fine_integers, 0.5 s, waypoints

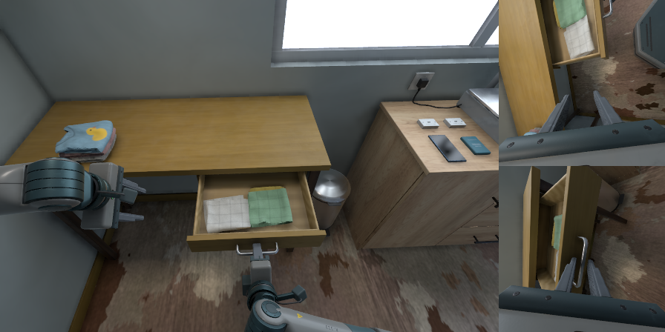R 414 -40 765, 79 -1 -61, -61 0 -79, 28. L 485 267 948, 42 -8 -90, -90 1 -43, 58. Base. Head -3 49. Camera 131 -2 1489, 66 -3 -75, -5 -100 0
41423,-4049,76546,-16742,16752,-8332,2765,48535,26675,94849,-19821,20318,-5292,5826,0,0,0,-504,8508

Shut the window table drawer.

43191,-4072,76632,-16754,16758,-8341,10,48534,26682,94853,-19820,20314,-5296,5826,-7,-1,-1,-508,8508
